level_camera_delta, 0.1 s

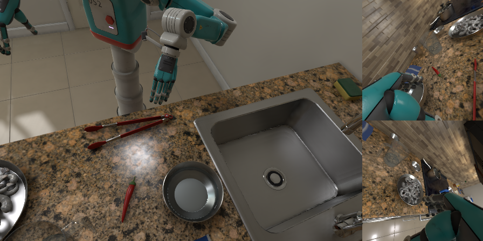R -313 327 409, 0 100 0, -40 0 -92, 63, tips 10 -8 81, 14 69 82, 3 70 83, -8 70 80, -19 69 68. L -23 422 384, -19 98 -3, 12 5 99, 63, tips 10 8 81, 14 -69 82, 3 -70 83, -8 -70 80, -19 -69 68. Camera 632, 8 82 57, 100 -9 0

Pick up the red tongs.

R500500500500500500500 L478538502500485512500t500500500
